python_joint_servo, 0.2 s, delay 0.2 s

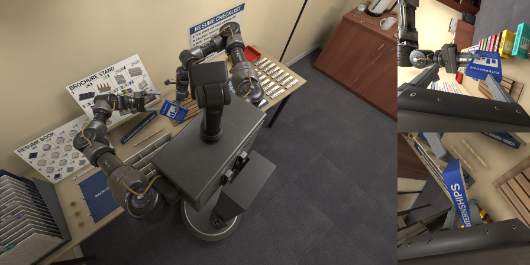R joints 94 48 -109 118 -48 8 -66, 446 -189 299, -5 48 -87, 70 -61 -38, 24. L joints 78 6 -88 59 -50 56 130, 509 -111 378, -53 -80 -29, 9 29 -95, 110. Torso joints 923. Base. Camera -107 215 1184, 34 -35 -87, -76 -65 -3
right.servo_j([1.640, 0.837, -1.910, 2.056, -0.841, 0.140, -1.144])
right.gripper.move(0.024)
left.servo_j([1.356, 0.097, -1.529, 1.031, -0.876, 0.980, 2.274])
left.gripper.move(0.110)
torso.move(0.923)
base.move(0.000, 0.000, 0.000)

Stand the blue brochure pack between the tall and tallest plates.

right.servo_j([1.879, 0.678, -1.938, 2.121, -1.091, 0.219, -0.999])
right.gripper.move(0.000)
left.servo_j([1.358, 0.102, -1.518, 1.045, -0.880, 0.971, 2.281])
torso.move(0.920)
